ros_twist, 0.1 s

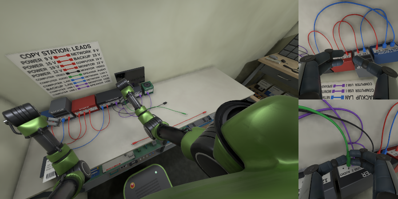R 667 -56 916, 12 38 -92, -10 92 37, 4, tips 0 -11 128, 12 10 131, -12 10 131. L 585 380 1047, 28 -11 -95, 39 92 0, 19, tips 0 19 129, 12 -17 130, -12 -18 131. Base. Head -24 50. Camera 104 -30 1601, 58 -26 -77, -41 -91 0

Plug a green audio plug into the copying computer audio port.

right_twist: {linear: {x: 0.061, y: 0.000, z: -0.071}, angular: {x: -0.04, y: 0.21, z: 0.00}}
right_gripper: {position: 0.000}
right_thumb: {thumb_x: 0.000, thumb_y: 0.000, thumb_z: 0.000}
right_index: {index_x: 0.000, index_y: 0.000, index_z: 0.000}
right_middle: {middle_x: 0.000, middle_y: 0.000, middle_z: 0.000}
left_twist: {linear: {x: 0.005, y: 0.000, z: -0.003}, angular: {x: 0.00, y: 0.00, z: 0.00}}
left_gripper: {position: 0.019}
left_thumb: {thumb_x: 0.000, thumb_y: 0.000, thumb_z: 0.000}
left_index: {index_x: 0.000, index_y: 0.000, index_z: 0.000}
left_middle: {middle_x: 0.000, middle_y: 0.000, middle_z: 0.000}
cmd_vel: {linear: {x: 0.000, y: 0.000}, angular: {z: 0.00}}
head: {pan: 0.00, tilt: 0.00}
